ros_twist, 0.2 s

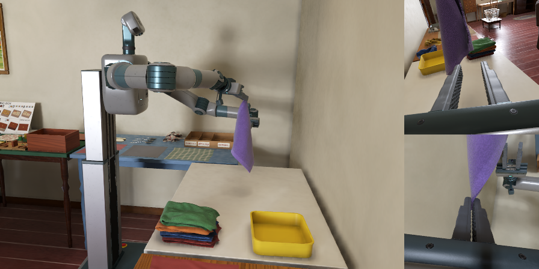R 654 -78 1284, 55 75 -37, -81 59 0, 4. L 656 127 1074, -24 -95 -21, -97 24 0, 35. Base. Camera 611 -1740 1472, -9 97 -22, 99 10 2

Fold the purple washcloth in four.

right_twist: {linear: {x: 0.000, y: 0.000, z: 0.000}, angular: {x: 0.00, y: 0.00, z: 0.00}}
right_gripper: {position: 0.006}
left_twist: {linear: {x: -0.032, y: -0.130, z: 0.014}, angular: {x: 0.48, y: -0.10, z: 0.04}}
left_gripper: {position: 0.035}
cmd_vel: {linear: {x: 0.000, y: 0.000}, angular: {z: 0.00}}
